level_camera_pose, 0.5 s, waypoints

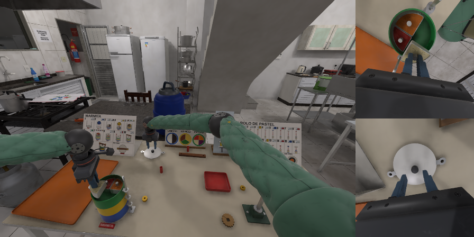R -190 649 795, 0 100 0, 100 0 -9, 42. L -338 490 370, 0 100 0, 25 0 -97, 12. Base. Camera 710, 0 46 89, 100 0 0
R452662449500600500600500491042 L415622343500600500525500403012 B500500500

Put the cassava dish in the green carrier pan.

L415630342500600500525500403000
